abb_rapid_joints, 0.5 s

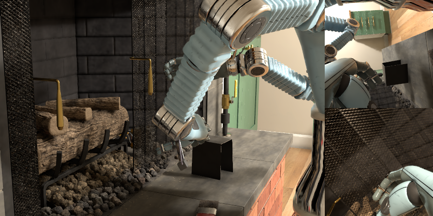R joints 13 33 -28 140 -22 -51 126, 529 -52 359, 44 87 -22, 89 -46 -1, 54, tips 16 54 128, 25 124 128, 7 124 127, -11 125 122, -28 128 106. L joints 44 90 -77 112 10 36 -25, 426 183 199, 76 -31 -57, 37 93 0, 108, tips 16 -26 127, 25 -152 127, 6 -152 128, -11 -153 123, -27 -151 107. Torso joints 204. Camera -17 1281 548, 40 -89 -21, -91 -40 0
T_ROB_R: MoveAbsJ [13.4,32.7,-28.5,139.7,-21.8,-51.2,125.7], vmax, fine, tool0;
T_ROB_R: g_MoveTo 54.2;
T_ROB_R: Set_thumb [15.8,53.6,127.7];
T_ROB_R: Set_index [25.2,124.2,127.6];
T_ROB_R: Set_middle [6.6,124.4,127.2];
T_ROB_R: Set_ring [-11.5,125.5,122.5];
T_ROB_R: Set_little [-27.7,128.0,106.2];
T_ROB_L: MoveAbsJ [43.6,90.5,-77.4,111.6,10.2,35.8,-24.7], vmax, fine, tool0;
T_ROB_L: g_MoveTo 108.0;
T_ROB_L: Set_thumb [16.4,-25.7,126.6];
T_ROB_L: Set_index [24.9,-152.3,127.5];
T_ROB_L: Set_middle [6.3,-151.9,127.5];
T_ROB_L: Set_ring [-11.1,-153.0,122.8];
T_ROB_L: Set_little [-26.7,-151.0,106.9];
Set_torso [203.6];

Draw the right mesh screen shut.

Stop;
